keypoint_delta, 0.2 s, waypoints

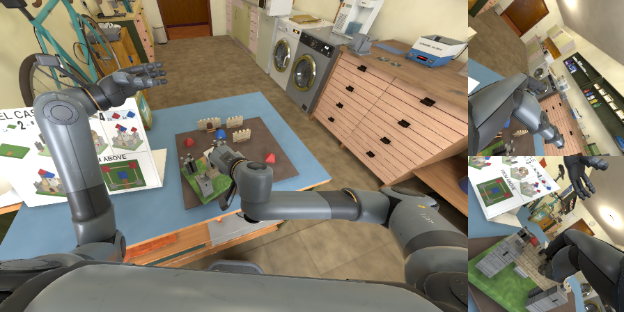R -49 446 313, -9 91 41, -64 -37 67, 5, tips 17 36 123, 24 57 125, 6 58 125, -13 42 58. L -211 195 436, 98 -3 21, 21 -15 -97, 96, tips 17 13 122, 29 -106 123, 6 -107 125, -18 -107 121. Base. Head 3 52. Camera 590, 0 78 62, 100 0 0

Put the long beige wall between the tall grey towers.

R513519487471483531478481520t500503500i500496499m500498499r500499502 L499500500 B500500500
